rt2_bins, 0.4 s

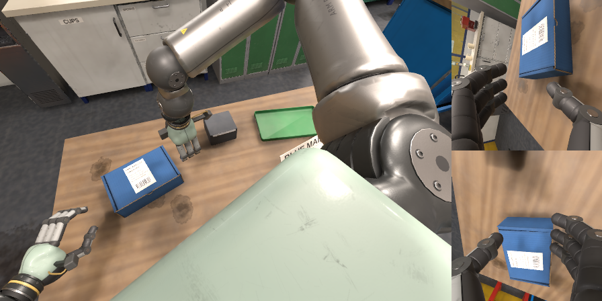R 479 -162 192, 24 -1 -97, -97 7 -24, 65, tips 0 -42 145, 23 41 147, 0 40 147, -23 40 147. L 439 176 171, 62 -65 -45, -54 7 -84, 54, tips 0 37 145, 23 -35 146, 0 -35 147, -23 -35 147. Base. Head -39 57. Camera 108 -43 718, 42 -34 -84, -63 -78 0

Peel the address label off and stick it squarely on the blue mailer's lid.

1 128 128 128 128 128 128 124 128 128 128 128 128 128 128 128 128 128 128 128 128 128 128 128 128 128 145 128 128 128 128 128 128 128 128 128 128 128 128 128 128 128 128 128
